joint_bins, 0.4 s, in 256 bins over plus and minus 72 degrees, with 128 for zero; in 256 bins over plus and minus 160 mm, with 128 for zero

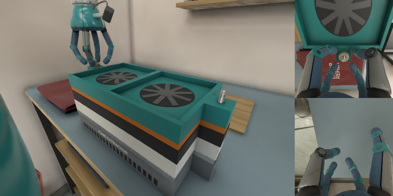R joints 86 44 -59 110 97 -101 121, 398 -115 229, 0 0 -100, 80 -61 0, 20, tips 0 -20 123, 75 0 122, 0 14 124, -32 0 123. L joints 68 114 -73 129 -77 74 -97, 298 456 169, 0 0 -100, -62 -79 0, 43, tips 0 28 123, 29 0 123, 0 -28 123, -28 0 123. Torso joints 426. Base. Head 47 27. Camera 139 67 248, 61 65 -45, 73 -68 0

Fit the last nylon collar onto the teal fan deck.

128 128 128 128 128 128 128 42 128 128 128 128 128 128 128 128 128 128 128 128 130 129 130 127 131 132 127 87 128 128 128 128 128 128 128 128 128 128 128 128 128 128 128 128 128 128
